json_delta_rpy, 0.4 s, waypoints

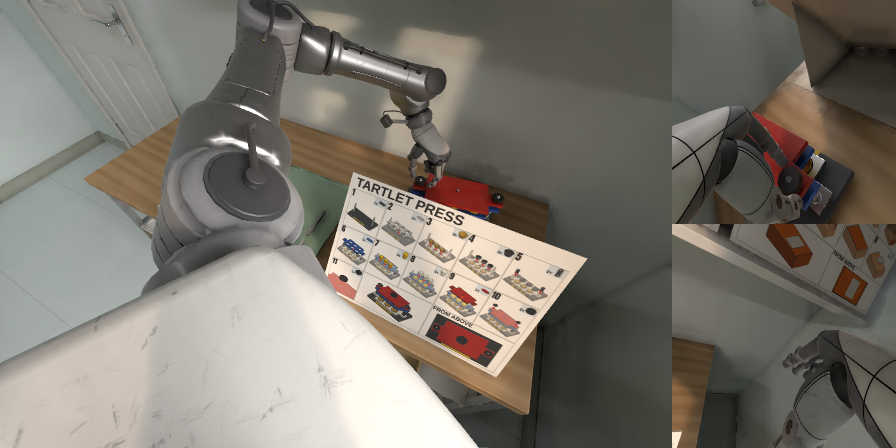R 573 -41 543, 0 0 -100, 100 0 0, 104, tips 9 -10 133, 25 112 135, 7 113 135, -11 113 131. L 595 413 118, -2 1 -100, -24 97 2, 21, tips 14 -25 134, 16 -78 135, 7 -47 80, -11 -44 71. Base. Head 58 53. Camera 96 65 654, 32 51 -80, 84 -54 0

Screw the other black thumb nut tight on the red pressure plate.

{"right": {"position": {"x": -0.1, "y": -0.6, "z": -0.4}, "rotation": {"roll": 0.0, "pitch": -0.1, "yaw": 0.0}, "ring": {"ring_x": 0.0, "ring_y": -0.1, "ring_z": 0.0}}, "left": {"position": {"x": -0.5, "y": -0.7, "z": 0.3}, "rotation": {"roll": -0.8, "pitch": -0.7, "yaw": 14.5}, "grip": 0.13, "thumb": {"thumb_x": 0.5, "thumb_y": -5.8, "thumb_z": 0.0}, "index": {"index_x": 0.1, "index_y": 5.9, "index_z": 0.1}, "middle": {"middle_x": 0.0, "middle_y": -0.1, "middle_z": 0.2}, "ring": {"ring_x": 0.0, "ring_y": 0.0, "ring_z": 0.1}}, "base": {"forward": 0.0, "left": 0.2, "turn_left": 0.0}}
